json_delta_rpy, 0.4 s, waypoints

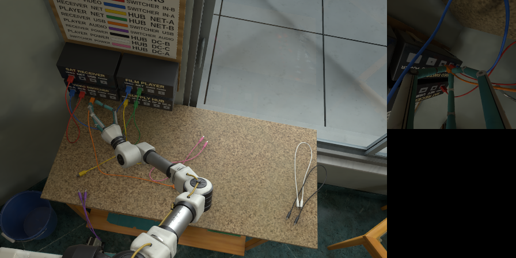R 681 116 176, 73 68 -2, -68 73 1, 12, tips 0 -22 199, 8 3 199, -7 3 199. Base. Camera 15 -292 1419, 45 -3 -89, 11 -99 8

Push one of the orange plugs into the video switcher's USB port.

{"arm": {"position": {"x": 8.6, "y": 4.5, "z": 2.5}, "rotation": {"roll": 0.9, "pitch": 0.0, "yaw": 0.5}, "grip": 0.05, "index": {"index_x": -12.8, "index_y": -0.8, "index_z": -4.4}, "middle": {"middle_x": 12.3, "middle_y": -1.6, "middle_z": -4.3}}, "base": {"forward": 0.0, "left": 0.6, "turn_left": 0.0}}
